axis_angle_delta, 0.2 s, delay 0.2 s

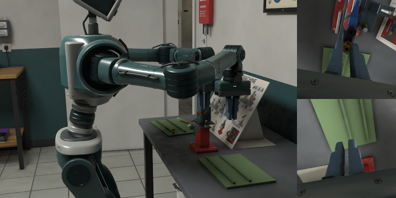R 469 -285 1040, 0 -2 -100, -100 -2 1, 8. L 434 -95 1021, 1 2 -100, 100 1 1, 13. Base. Camera -25 -1442 1379, 17 96 -22, 98 -18 -3

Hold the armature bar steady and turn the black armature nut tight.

right position: 0.0 0.0 0.0; gripper: 0.9
left position: 0.0 0.0 0.1; rotation: -1.00 -0.01 -0.02 0.3; gripper: 2.8
